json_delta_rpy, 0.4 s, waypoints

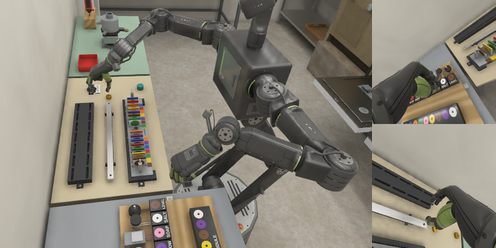R 580 -229 130, 0 0 -100, 98 -21 0, 40, tips 15 19 124, 24 74 125, 7 74 125, -9 40 66, -21 39 60. L 382 363 206, 1 0 -100, -100 0 -1, 0, tips 15 -42 124, 24 -50 125, 6 -50 125, -10 -42 60, -22 -40 55. Base. Camera 594 897 947, -27 -69 -67, -96 28 9

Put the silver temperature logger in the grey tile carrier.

{"right": {"position": {"x": 35.2, "y": -141.0, "z": -22.6}, "rotation": {"roll": -0.2, "pitch": -0.1, "yaw": -2.2}, "thumb": {"thumb_x": -0.1, "thumb_y": -0.1, "thumb_z": 0.0}, "index": {"index_x": 0.0, "index_y": 0.1, "index_z": 0.0}, "middle": {"middle_x": -1.0, "middle_y": 0.0, "middle_z": 0.0}, "ring": {"ring_x": 0.0, "ring_y": 0.0, "ring_z": -0.5}, "little": {"little_x": 0.2, "little_y": 0.0, "little_z": 0.1}}, "left": {"position": {"x": 0.1, "y": -0.4, "z": 0.2}, "thumb": {"thumb_x": 0.0, "thumb_y": -1.8, "thumb_z": -1.3}, "index": {"index_x": -1.0, "index_y": 1.0, "index_z": -0.1}, "middle": {"middle_x": -0.1, "middle_y": 1.1, "middle_z": -0.5}, "ring": {"ring_x": -0.1, "ring_y": -0.1, "ring_z": 0.0}, "little": {"little_x": 0.3, "little_y": 0.0, "little_z": 0.1}}}
